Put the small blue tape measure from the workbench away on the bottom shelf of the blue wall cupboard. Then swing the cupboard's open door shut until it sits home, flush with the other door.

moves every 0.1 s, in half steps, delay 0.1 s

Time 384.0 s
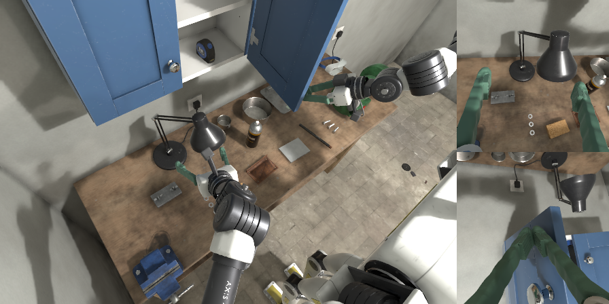C558 R571658405431560539451500413000e686601412 L496676354467556576592500540124e499642226

R397500487502494504500
R397500497502494504500
R398498507502492504500
R399498515501492506500
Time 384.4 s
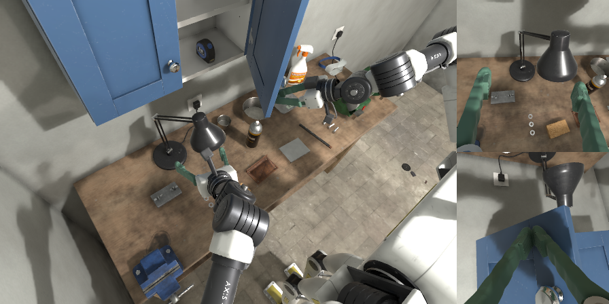C558 R548658402428559537454500411000e668604407 L496676354467556576592500540124e499642226

R403498528501494506500e448524484
R406500537502494504500
R413500544502494504500
R421498550501494506500
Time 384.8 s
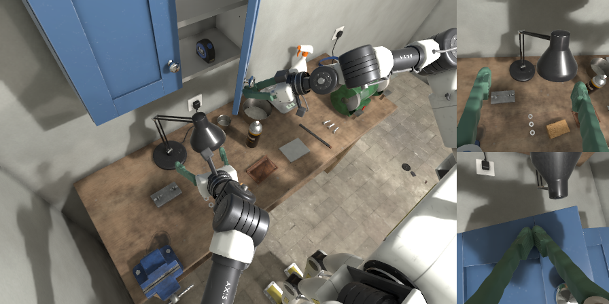C558 R527657407426558534459500409000e655609403 L496677354467556576592500540124e499642226

R435498552501494506500
R450498551502494504500
R462498544502494504500
R470498536
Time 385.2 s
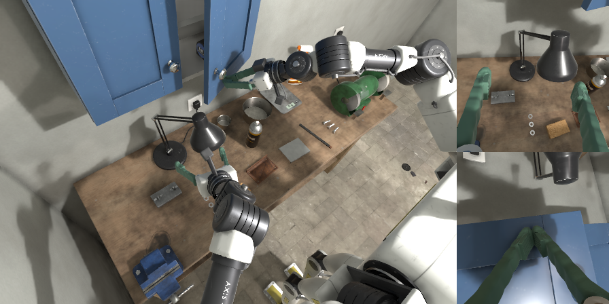C558 R513658417423556531463500407000e646616400 L496676354467556576592500540124e499642226

R477500533501498503500
R481500528501498503500
R481500524
R482500522
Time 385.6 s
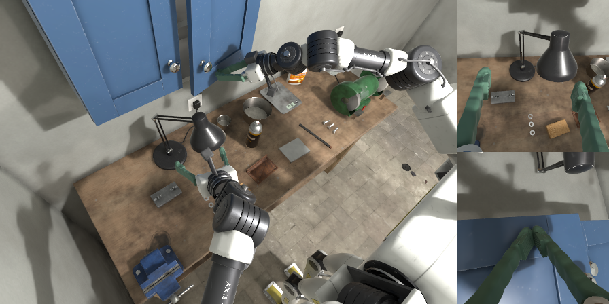C558 R507657424422555529465500406000e642619398 L496676354467556576592500540124e499642226

R487500515
hold
R500498500502500501500
hold
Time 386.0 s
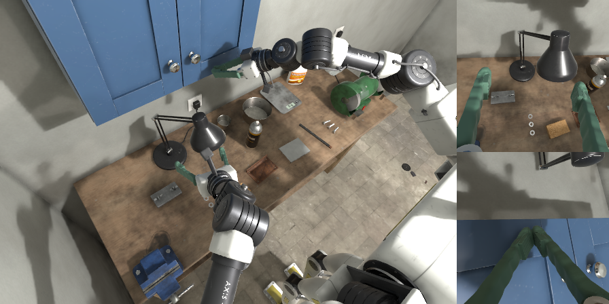C558 R504657427421555529465500406000e640621397 L496676354467556576592500540124e499642226

R502498501500500500540
R516498494498500499540
R542496485499500497540
R570492476498500496540
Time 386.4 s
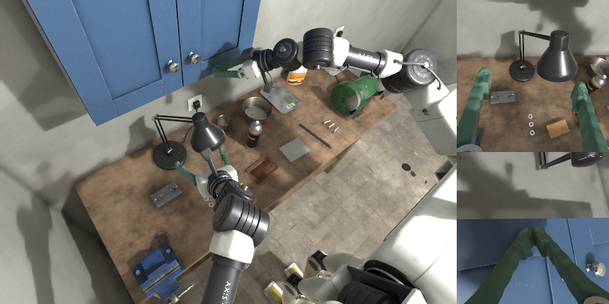C558 R506657427421555529465500406000e641620398 L496676354467556576592500539124e499642226

R589490469498498496540
R596490467497498493540
R596492467497500493540
R581492471497500493540
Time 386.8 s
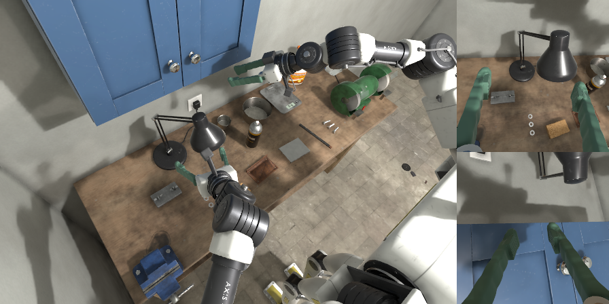C558 R523655421423557528466500406053e657614407 L496676354467556576592500539124e499642226

R563494476497500493540
R537496485499500494540
R515500493499500497528
R503502499
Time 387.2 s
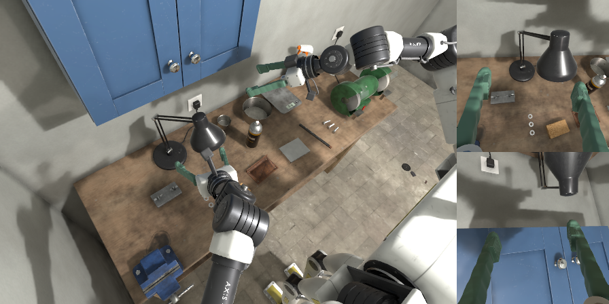C558 R537653415425559528465500406110e667610411 L496676354467556576592500539124e499642226

hold
hold
hold
hold
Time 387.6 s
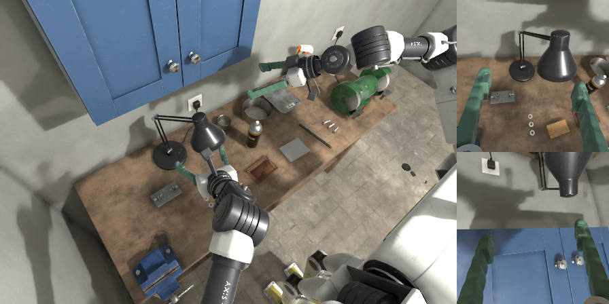C558 R537654415425560528465500406124e667610411 L496676354467556576592500539124e499642226

R503498499
hold
hold
hold
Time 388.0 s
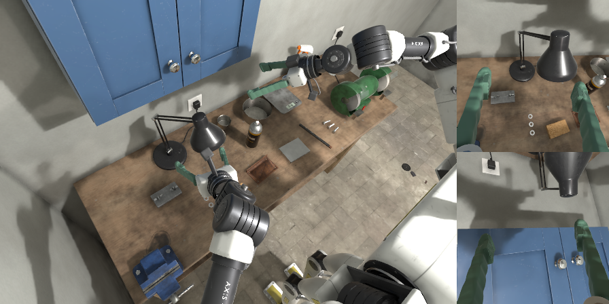C558 R538653415425560528465500406124e668609411 L496676354467556576592500539124e499642226

hold
hold
hold
hold
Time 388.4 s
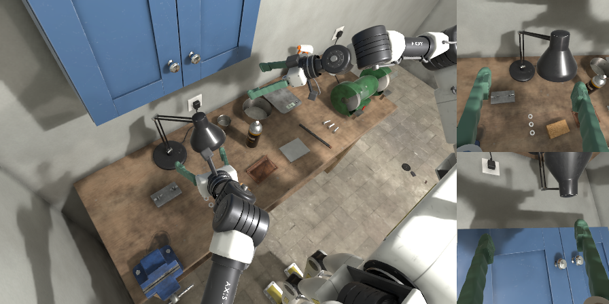C558 R538653415425560528465500406124e668609411 L496676354467556576592500540124e499642226

hold
hold
hold
hold
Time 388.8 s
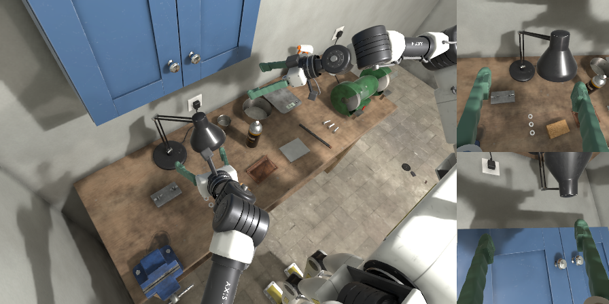C558 R538654415425560528465500406124e668609411 L496676354467556576592500540124e499642226

done
